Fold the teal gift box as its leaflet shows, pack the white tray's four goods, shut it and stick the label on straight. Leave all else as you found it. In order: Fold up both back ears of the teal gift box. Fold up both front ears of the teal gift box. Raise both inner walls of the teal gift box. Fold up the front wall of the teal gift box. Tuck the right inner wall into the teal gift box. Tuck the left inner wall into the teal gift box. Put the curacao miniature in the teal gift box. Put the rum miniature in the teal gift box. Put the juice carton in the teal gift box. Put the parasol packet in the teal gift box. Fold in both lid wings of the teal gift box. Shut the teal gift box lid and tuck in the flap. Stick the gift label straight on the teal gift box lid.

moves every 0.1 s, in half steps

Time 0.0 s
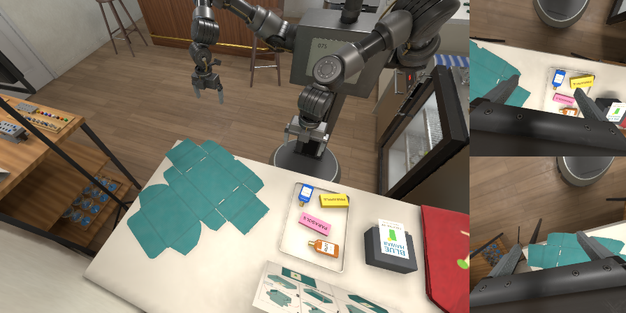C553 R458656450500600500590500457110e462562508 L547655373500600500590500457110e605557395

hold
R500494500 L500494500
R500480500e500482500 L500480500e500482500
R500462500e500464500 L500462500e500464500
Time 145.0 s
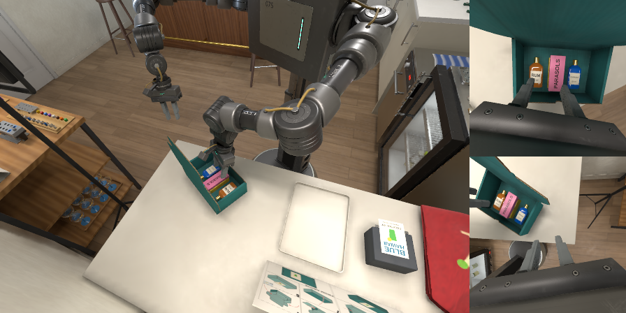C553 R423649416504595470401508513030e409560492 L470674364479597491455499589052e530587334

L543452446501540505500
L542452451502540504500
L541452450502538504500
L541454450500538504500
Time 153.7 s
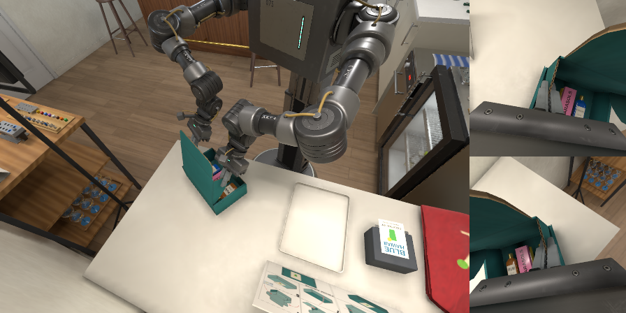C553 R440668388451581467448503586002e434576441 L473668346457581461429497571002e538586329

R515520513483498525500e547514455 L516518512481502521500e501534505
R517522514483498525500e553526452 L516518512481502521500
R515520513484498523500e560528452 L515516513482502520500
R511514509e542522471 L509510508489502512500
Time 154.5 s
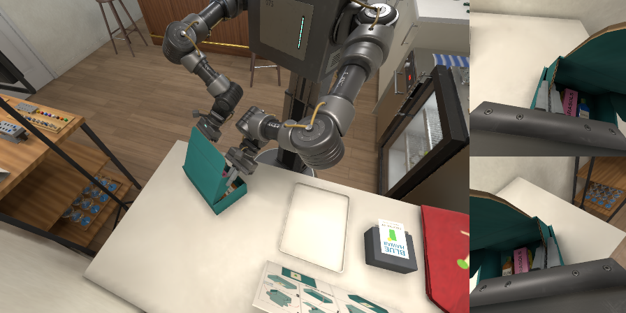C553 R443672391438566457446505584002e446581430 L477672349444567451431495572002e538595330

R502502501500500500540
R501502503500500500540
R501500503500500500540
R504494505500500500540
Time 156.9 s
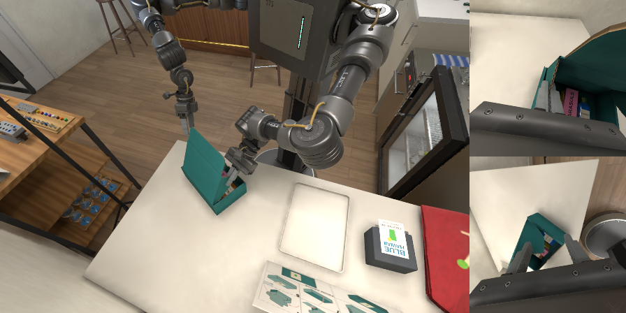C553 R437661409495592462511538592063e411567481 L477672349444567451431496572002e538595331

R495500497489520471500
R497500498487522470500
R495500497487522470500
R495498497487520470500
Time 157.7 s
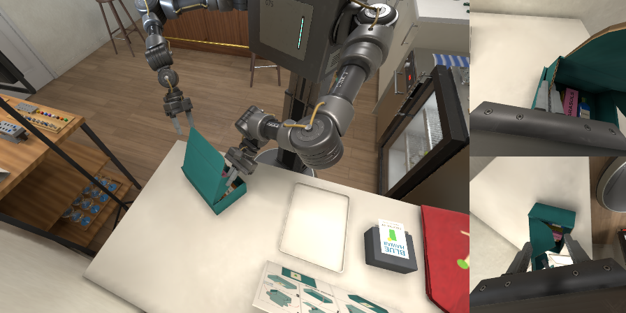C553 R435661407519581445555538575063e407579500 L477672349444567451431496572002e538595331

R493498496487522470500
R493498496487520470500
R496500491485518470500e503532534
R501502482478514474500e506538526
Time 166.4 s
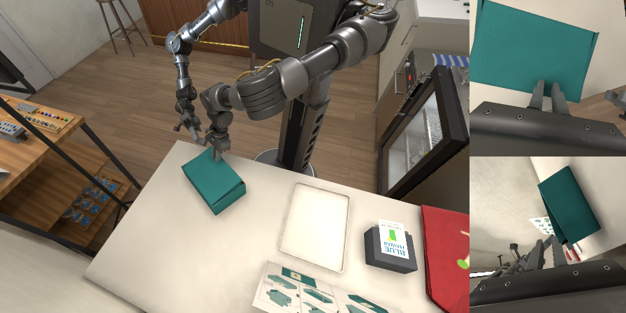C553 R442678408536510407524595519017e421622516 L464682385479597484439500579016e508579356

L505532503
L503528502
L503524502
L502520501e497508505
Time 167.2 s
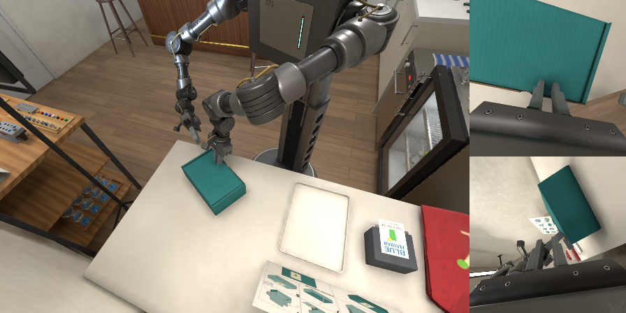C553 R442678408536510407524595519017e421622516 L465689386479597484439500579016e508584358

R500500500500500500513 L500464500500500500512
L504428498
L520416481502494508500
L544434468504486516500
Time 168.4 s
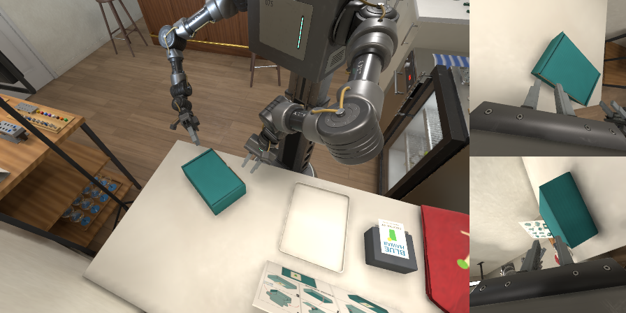C553 R442677404537528411509594533030e417614512 L499669361449584480421463549028e549579322

R499492474528494528500 L595500451507478525500
R500492477526494527500e474434457 L593502459506480522500
R500492479525494524500e479440456 L589502466505484519500
R498492480524494523500e485446454 L587502465504486516500
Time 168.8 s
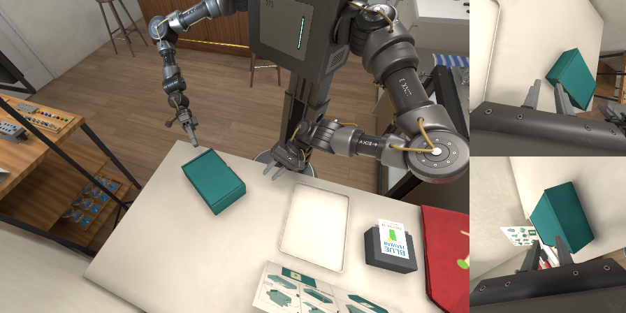C553 R442675399533550420491586550030e411602504 L518670353441577476421450535028e597596317

R498492480524494523500 L586500462502486517500
R499494478524494526500 L592502461502484520500
R495492476528494528500 L601506457502482520500
R496490475530492529500 L605506454501482522500
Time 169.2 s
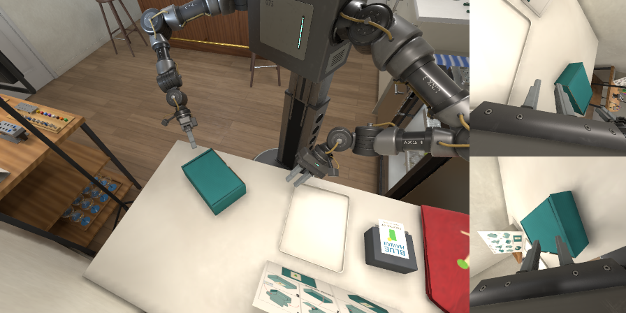C553 R441674395525569432474573563030e410591493 L538671346436571471424440524028e631599328

R496488475530492529500 L607506455503482523500
R495492476528494528500 L608506461503482523500
R494490478527494529500e521438411 L607508467505480524500
R494488478529494530500e529436406 L609510475505478524500
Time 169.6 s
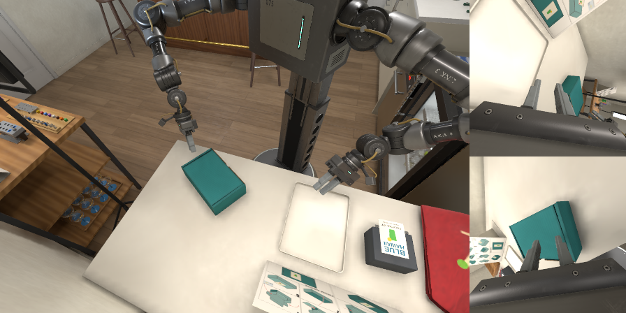C553 R440672390513584448457552574030e412579477 L560672338430561464431428513028e645589335

R495486476529494530500e539440400 L610510480506476526500
R495486476530494529500e547450402 L609510487506474526500
R495486476526494527500e550452413 L601508493506474526500
R496490484522496522500e546466427 L582508498506478522500
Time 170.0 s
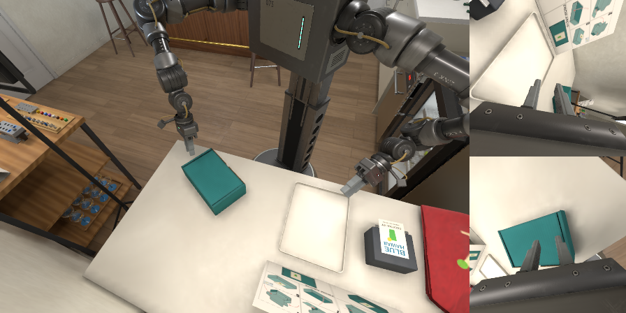C553 R439669385497594465446528579030e421568458 L582674336427550454444417498028e648589338

R495492488518496517500e539482444 L564506502503482518500
R495490488516496516500e532494456 L553506500503484515500
R496494491514496515500e528502463 L547506502503486515500e517528526
R499492490511498513500 L542506499502488513500e529512533
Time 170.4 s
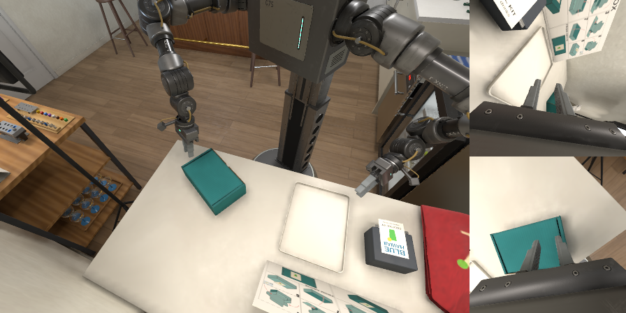C553 R438668383487596475442513580030e428566448 L592675336426543448455411491028e650595341

R500496493510498510500 L542508499503488511500e534510538
R498492492510498510500 L541506501504488509500e532508537
R498494492510498510500 L539504500504490509500e530504536
R498496492510498510500 L540506498503490511500e531508539
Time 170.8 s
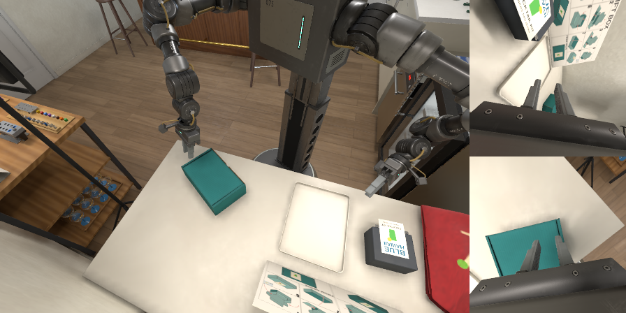C553 R438666381480596482440503580030e433564442 L600677335427539443462409486028e657596348

L559514486503484515500e536516553
R500498500 L577524475506478522500e541530570
L584530466507476525500e540534578
L581534459505476524500e536542585
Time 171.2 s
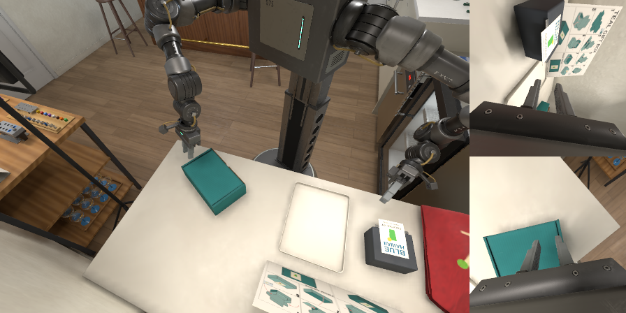C553 R438666381479596483440500580030e435564439 L615682330431531435478405478028e664601361

L579536455506478522500e532544590
R498500499 L573536457507478520500e522546586
L546522471504486514500e511532557
L519510488
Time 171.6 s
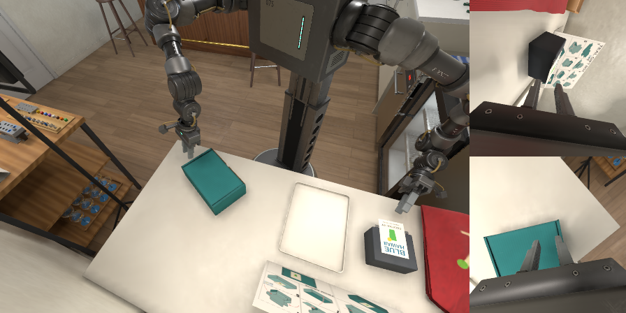C553 R438666381479596483440500580030e435564440 L627687323435525428493404474028e669609377

L501502498500498500500
hold
hold
L498500499
hold
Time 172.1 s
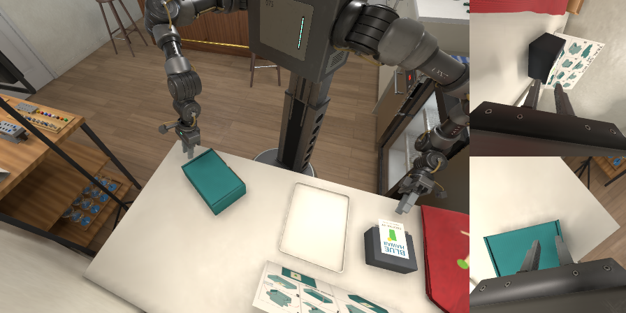C553 R438666381479596483440500580030e435564440 L627687322436525428493404473028e669609377

hold
hold
L483502481
L469506466
L464506458
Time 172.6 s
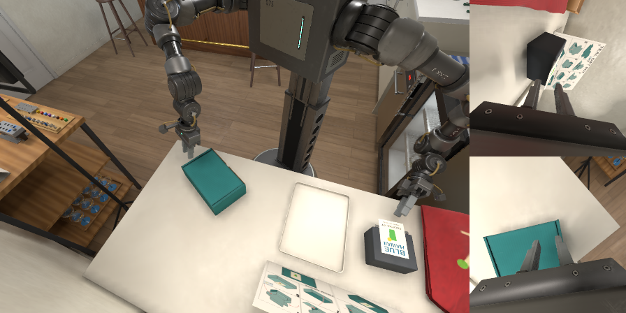C553 R438666381479596483440500580030e435564440 L624688319436525428493404474028e668610375

L472508468
L477506473
L479506476
L486502485
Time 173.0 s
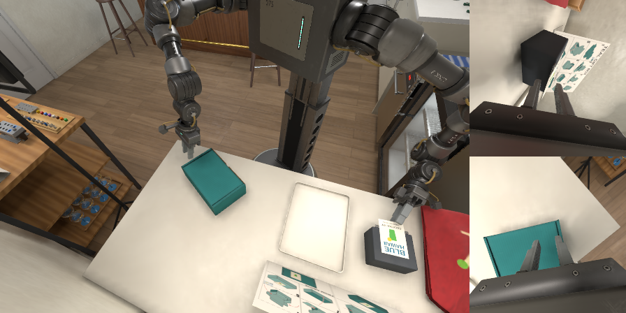C553 R438666381479596483440500580030e435564440 L619689313436525428493404473028e666611372

hold
hold
hold
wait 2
L501498503
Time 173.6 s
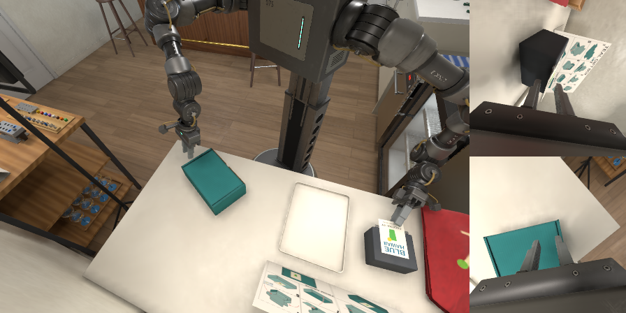C553 R438666381479596483440500580030e435564440 L618689312436525428493404473028e666611371

hold
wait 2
L500500500500498500472
L498502499
L498500499500500500500
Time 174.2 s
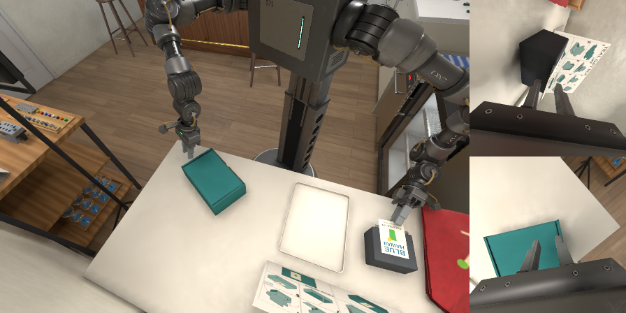C553 R438666381479596483440500580030e435564440 L618689312436525427493404473028e666611372

hold
hold
hold
L501512503
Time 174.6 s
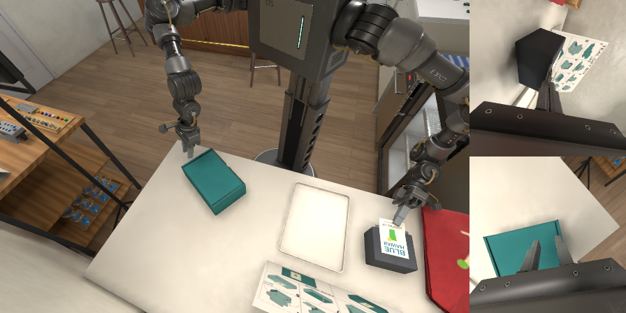C553 R438666381479596483440501580030e435564440 L618688312436523427493403475000e666611372

L501508503
L502490508
L504466516
L508436535
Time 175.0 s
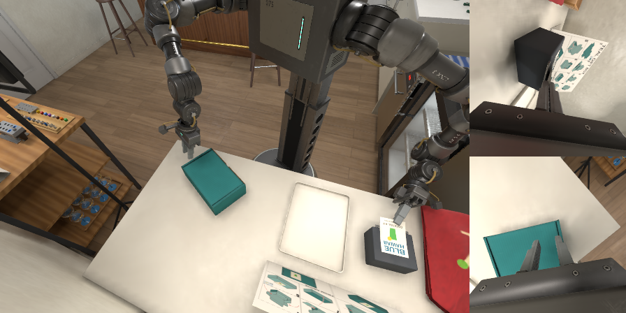C553 R438666381479596483440500580030e435564440 L618687313436524427493404474000e667608370

L501420547
L470432552500504500500
L434452550500510500500
L403474544499512502500
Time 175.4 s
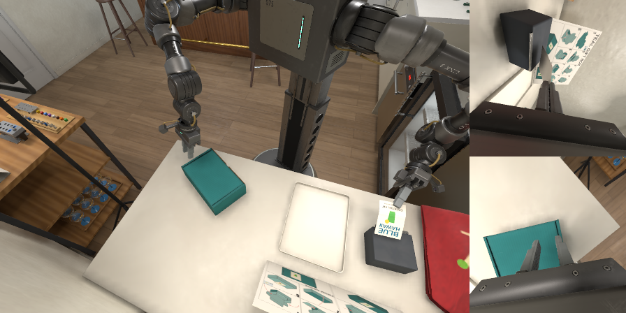C553 R438666381479596483440500580030e435564440 L616673322435526428492404473000e668596364

L389490540499514502500
L386496538499514502500
L387496541500514500500
L387498541500514500500
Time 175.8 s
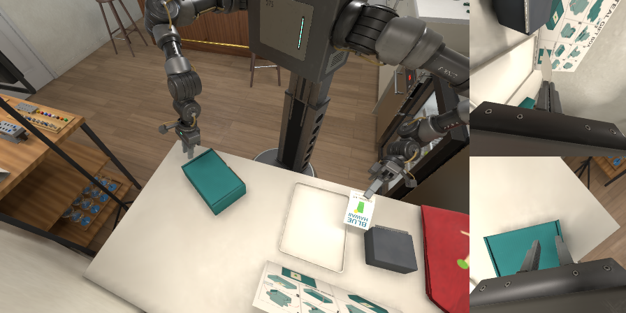C553 R438666381479596483440500580030e435564440 L591671331428525435490404474000e666600363

L385498540500516500500
L384498537500516500500
L383498539500516500500e476556505
L382500541500514500500
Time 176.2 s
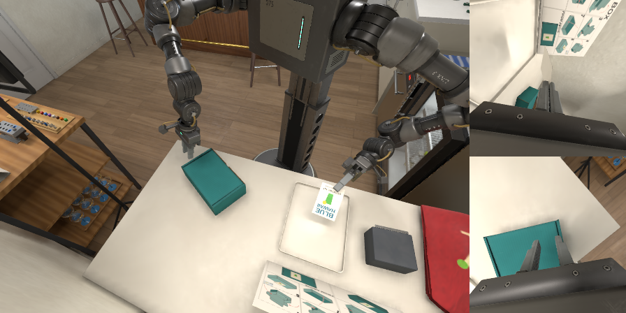C553 R438666381479596483440500580030e435564440 L571671338423525441487404475000e663610365

L385498540500514500500
L383498539500516500500
L383498539500516500500
L385498540502516501500
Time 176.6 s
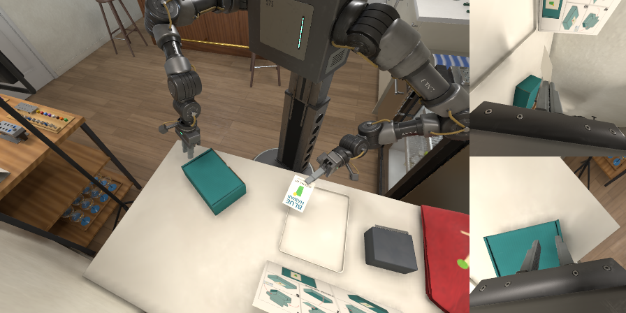C553 R438666381479596483440500580030e435564440 L545670347417525449485404477000e656624369

L384498542502514501500
L384498542500514500500
L383498539500514500500
L383498539500516500500
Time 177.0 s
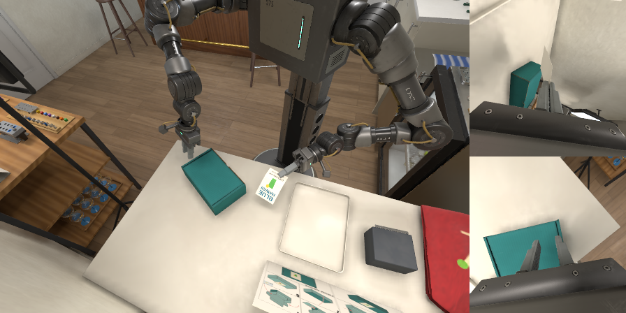C553 R438666381479596483440500580030e435564440 L522670355413525457483404478000e643640372

L385498540500516500500e410562499
L386498538500514500500e407556497
L385498540500514500500
L387498541500514500500
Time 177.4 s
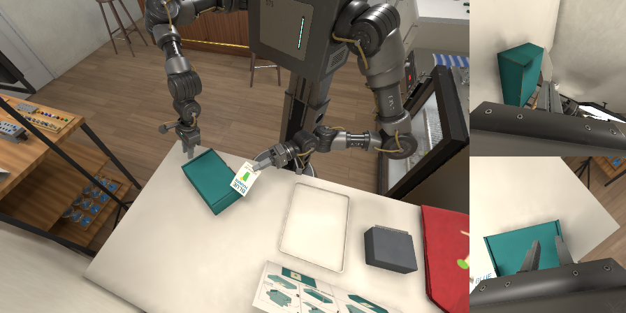C553 R438666381479596483440500580030e435564440 L499670362409525466481404480000e624653373

L389498540500514500500
L387498541500514500500
L386498538501514498500
L388498539501514498500
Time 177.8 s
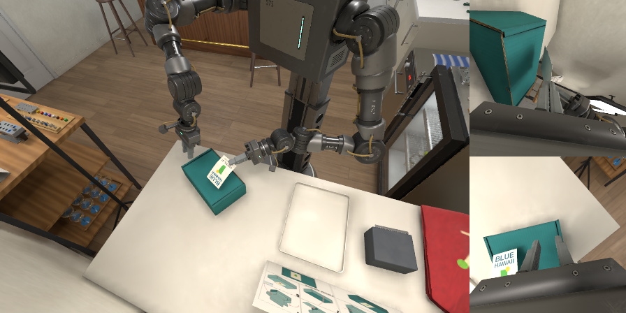C553 R438666381479596483440500580030e435564440 L476669370407525474479404482000e604660374

L396496537500514500500
L432498526
hold
hold
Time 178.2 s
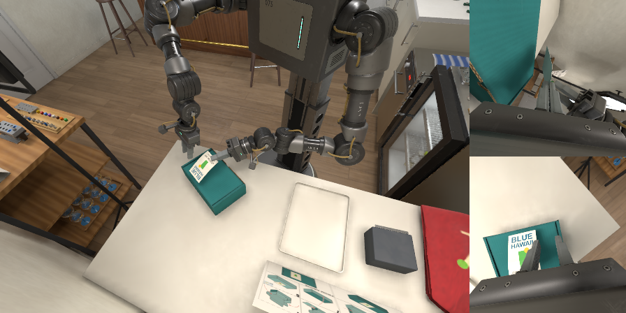C553 R437666381479596483440501580030e435564440 L462669376405525480478404484000e590662375

hold
hold
L498502499
L498502499
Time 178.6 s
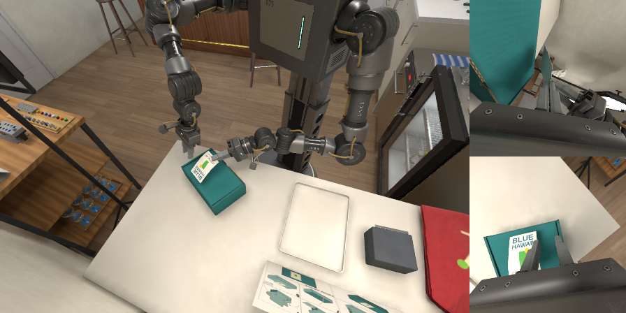C553 R438666381479596483440500580030e435564440 L462669375405525480478404483000e590661375

L499500497
hold
hold
hold
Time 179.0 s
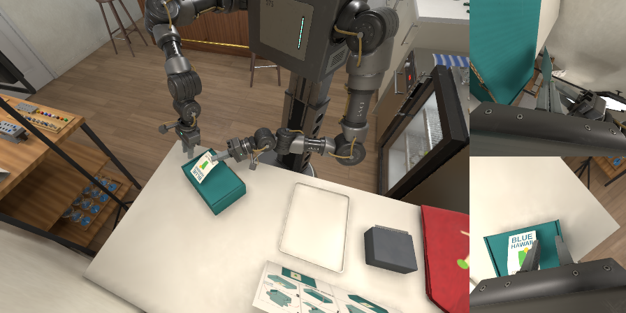C553 R438666381479596483440500580030e435564440 L462669375405525480478404483000e590661375

hold
L502524504
L506548506
L508556509
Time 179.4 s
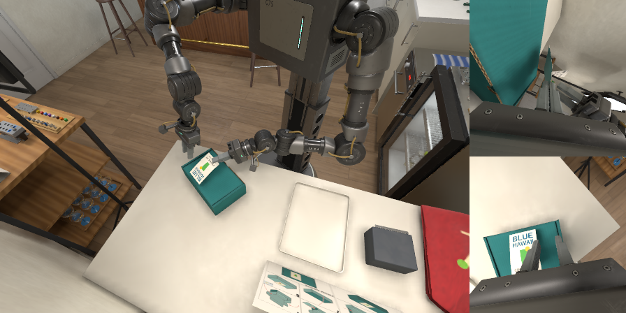C553 R438666381479596483440500580030e435564440 L463674376405525480478404483000e591662376

L510548510
L512540511
L515536511
L513528510
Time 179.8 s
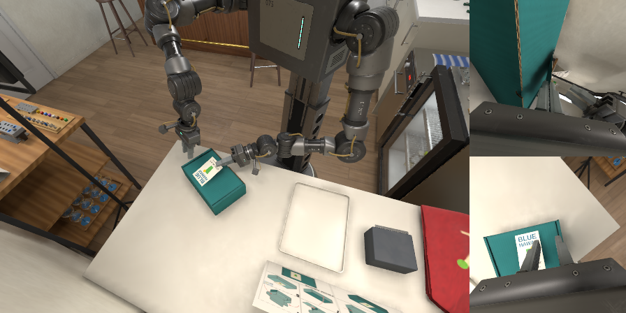C553 R438666381479596483440500580030e435564440 L465682378405525480478404483000e593663379

L509522508
L506512506
hold
hold
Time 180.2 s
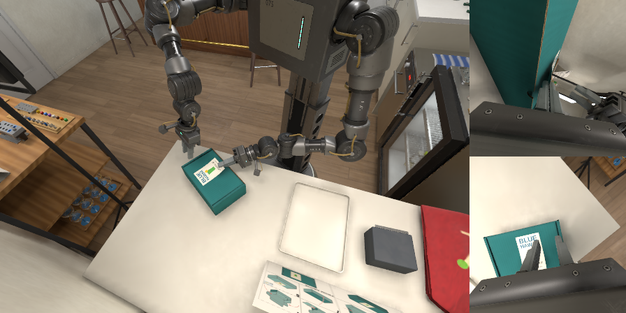C553 R438666381479596483440500580030e435564440 L466685379405525480478404483000e594663380

hold
hold
hold
R513522469
R525546436e549560452
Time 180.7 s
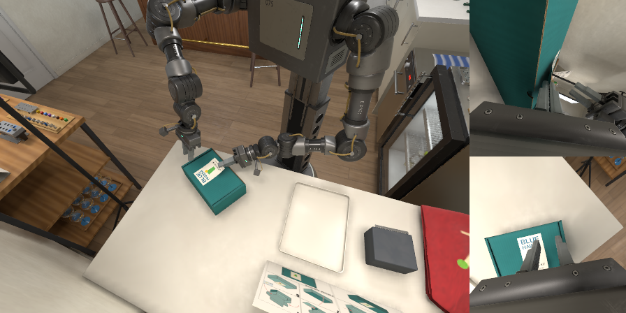C553 R438667379479596483440501580030e437565438 L466685379405525480478404484000e594663380

R535562419e565584443
R530562423e565594452
R520564449e551590472
R508566477e537576484 L500500500500500500500
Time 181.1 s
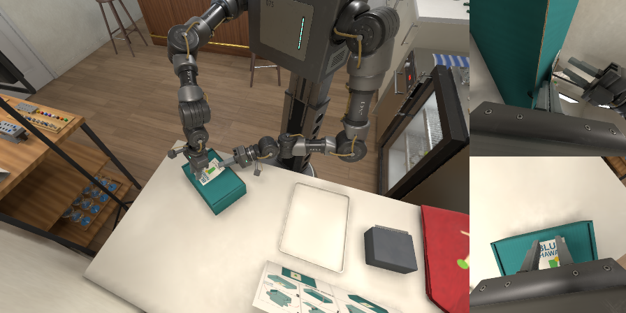C553 R444682364479596484440500580030e449583429 L466685378405525480478404483000e594663380

R501554494e522556494
R501536498500498500500e514534496
R498516499
hold
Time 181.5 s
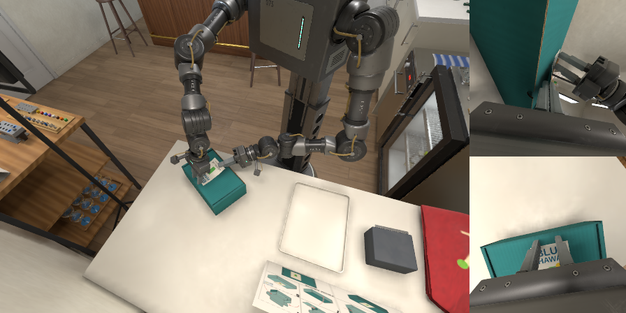C553 R444687364479596484439500579030e452590428 L466685379405525480478404483000e594663380

hold
L498494499500500500512
L498490499
L498492499
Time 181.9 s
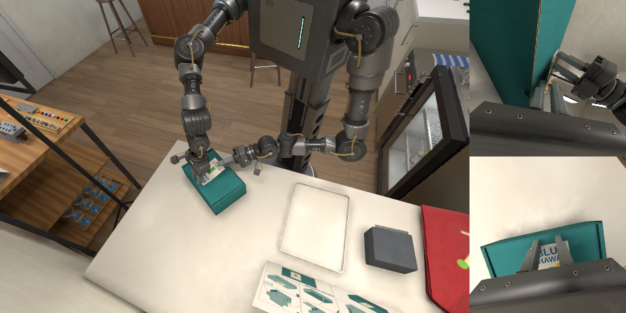C553 R444687364479596484439500579030e452590428 L466684378405525480478404483012e594663380

L500496500
L513498501
L532498505
L546500513
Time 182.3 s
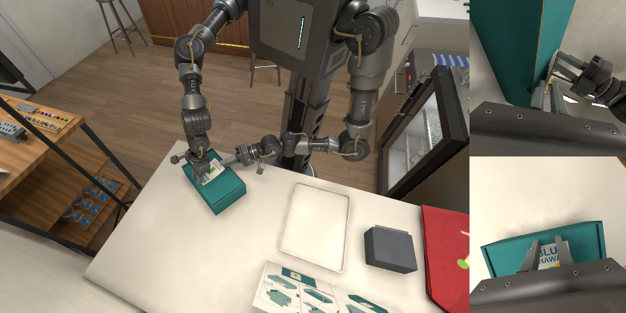C553 R444687364479596484439500579030e452590428 L470684379405525480478404483012e597663380

L549502519
L549512528
L543526529e536496514
L524544518e517498510
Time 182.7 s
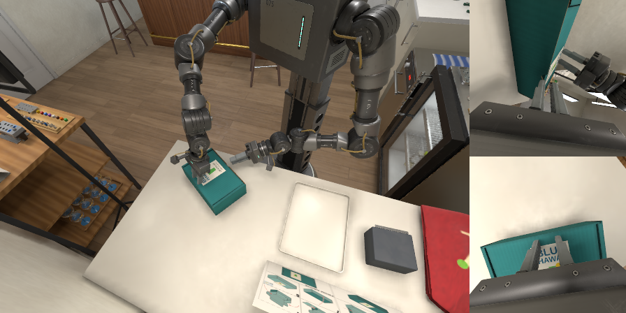C553 R444687364479596484439500579030e452590428 L480687385405525480478404484012e606662383

R502506501 L505556503e498502508
R511508509 L487542490e485504503
R522508517 L478520485e480504495
R532508525 L482504487e485502494
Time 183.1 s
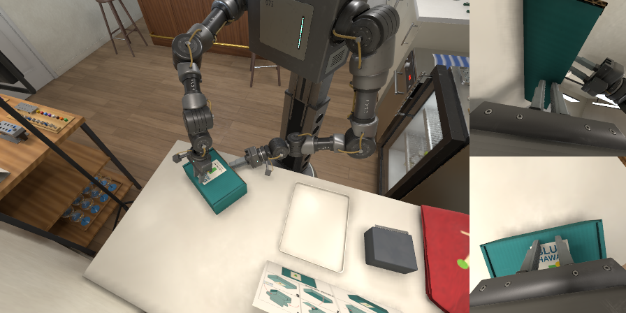C553 R446687365478596483439500579030e451590428 L478694383405524480479404483012e604663383

R533508526 Le495500497
R535508527 L494500494501500498500
R533508526
R532508525
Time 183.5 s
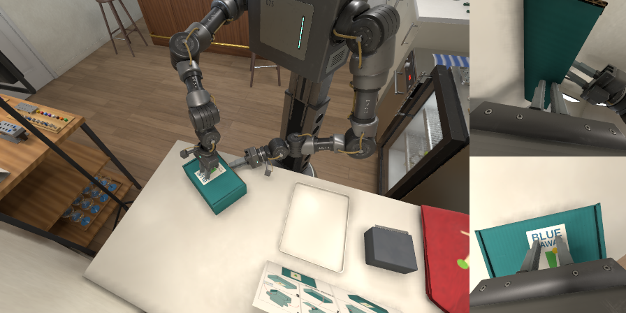C553 R451687369478596483439500579030e449589430 L478694383405525481479404483012e603663383

R535508527
R535508527
R535508527
R533508526
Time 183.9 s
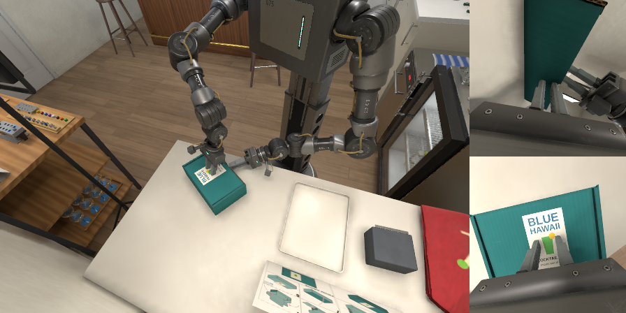C553 R458688374478596483439500579030e447589431 L478694383405525480478404483012e603663383

R533508526
R533508526
R533508523
R524508518
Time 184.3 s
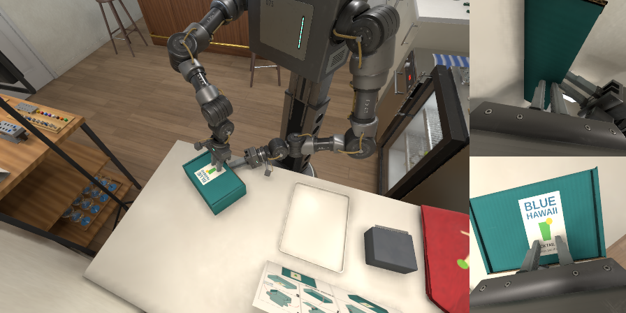C553 R464688379478596483439500579030e447590431 L478694383405525480478404483012e603663383

hold
hold
hold
R505506503501502498500 L497502498500500500528
R509506505501504498500
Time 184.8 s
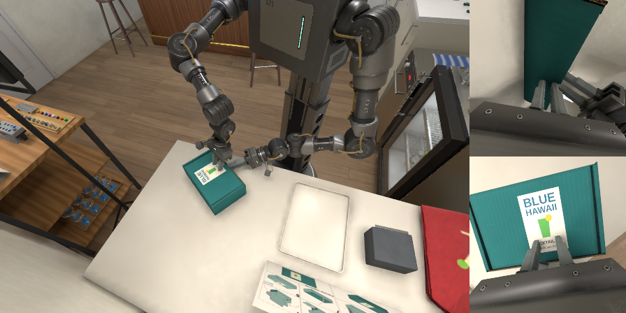C553 R465688379478596483439500580030e447590431 L478694383405525480479404483012e603663383

R510508506501504498500
R510508506501504498500 L497498498
hold
R505502503 L503500502
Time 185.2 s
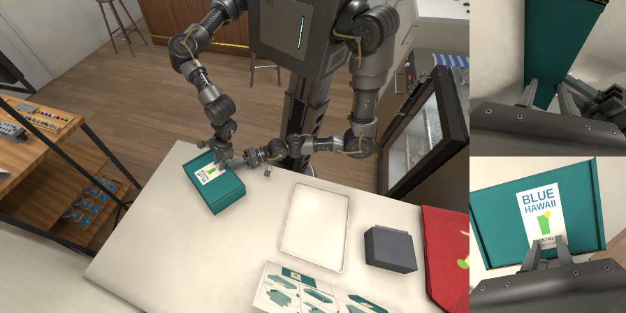C553 R466688380478596484442500581030e448591431 L477694382405525480479404483040e603663383

R501480503 L524498511
R494454503 L546494517
R471434514501500498500 L559480502
R454430529502500497500 L561468478
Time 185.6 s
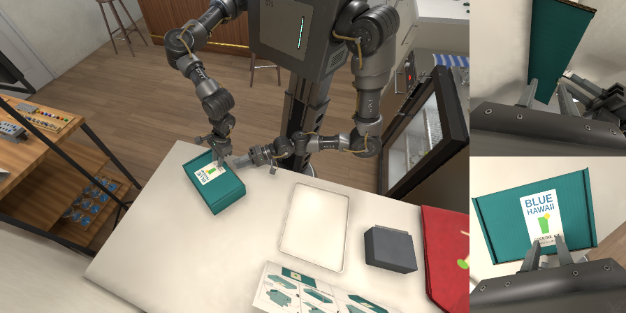C553 R464680381479596484441500581030e444585432 L485692384405525480478404483040e610661383

R441432538e440442544 L560462460
R435436541503500495500e443438548 L559462458
R434436543505500496500e445444551 L559462458
R442440541505500496500e452454551 L555464460e532472477
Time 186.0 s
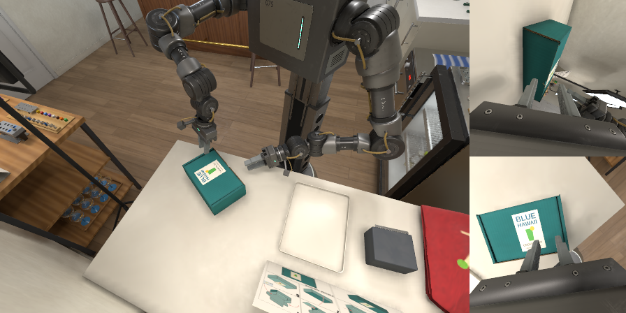C553 R451667389481597486441500581030e432574442 L497685376405525481478404483040e623654374

R464458526 L536476474e534472473
R484484512 L515490490
hold
hold
